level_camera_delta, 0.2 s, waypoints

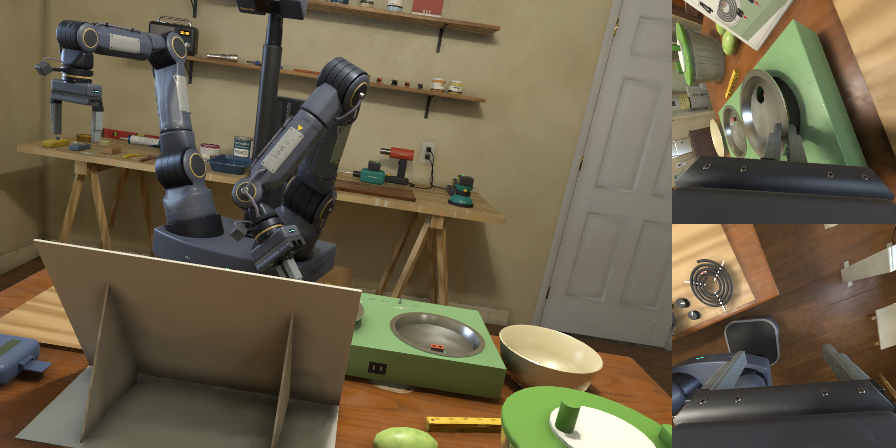R -606 191 1289, 0 100 0, -94 0 35, 110. L -21 401 1001, 56 71 -42, -57 70 43, 8. Base. Camera 502, 3 25 97, 99 -14 0

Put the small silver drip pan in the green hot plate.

R500500500 L501505500496500495493 B500500500
